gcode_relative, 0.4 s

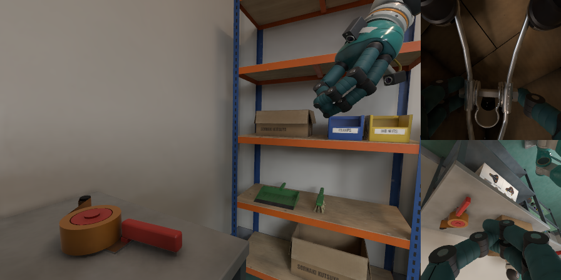R 379 -345 270, 14 62 -77, -97 24 1, 0, tips 0 1 142, 12 -1 144, -12 -1 144. L 419 152 71, 0 -32 -95, 100 4 -1, 60, tips 0 38 145, 12 -39 147, -12 -39 146. Base. Camera 186 -44 246, 88 -47 -9, -47 -88 0

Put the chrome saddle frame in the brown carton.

T2 G91 G1 X-4.2 Y19.2 Z-1.4 A3.2 B0.6 C13.7 S44.9
